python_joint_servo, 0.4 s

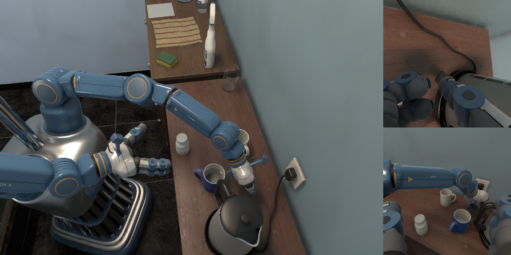R joints -12 6 -2 134 -55 -33 111, 470 -14 314, 68 69 -23, 71 -70 0, 115, tips 0 -72 116, 15 70 117, -15 70 117. L joints 4 76 37 37 136 -40 -49, 777 28 96, 55 -38 -74, 26 -77 58, 6, tips 0 0 114, 15 -28 95, -15 -28 96. Torso joints 118. Camera 660 -314 899, -14 55 -82, 97 25 0
right.servo_j([-0.210, 0.108, -0.034, 2.342, -0.968, -0.573, 1.933])
right.gripper.move(0.115)
right.move_thumb(0.000, -0.072, 0.116)
right.move_index(0.015, 0.070, 0.117)
right.move_middle(-0.015, 0.070, 0.117)
left.servo_j([0.078, 1.330, 0.647, 0.645, 2.377, -0.701, -0.851])
left.gripper.move(0.006)
left.move_thumb(0.000, 0.000, 0.114)
left.move_index(0.015, -0.028, 0.095)
left.move_middle(-0.015, -0.028, 0.096)
torso.move(0.118)

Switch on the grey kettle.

left.servo_j([0.039, 1.429, 0.656, 0.538, 2.364, -0.668, -0.873])
left.move_index(0.015, -0.027, 0.095)
left.move_middle(-0.016, -0.027, 0.096)
